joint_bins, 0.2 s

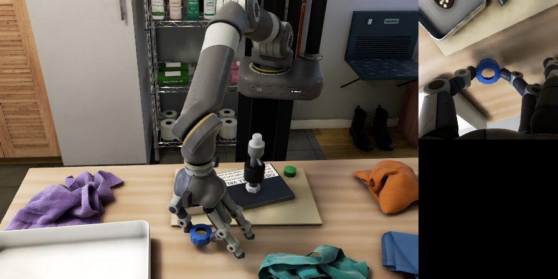R joints 20 58 15 58 -33 77 -100, 764 -153 52, 1 3 -100, 32 95 3, 44, tips 0 -35 175, 30 109 168, 0 33 177, -30 108 170. Torso joints 695. Camera 1445 -56 749, -83 -10 -54, -12 99 1

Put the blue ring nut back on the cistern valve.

129 114 131 133 124 140 125 49 128 128 128 128 124 131 128 128 128 128 127 129 127
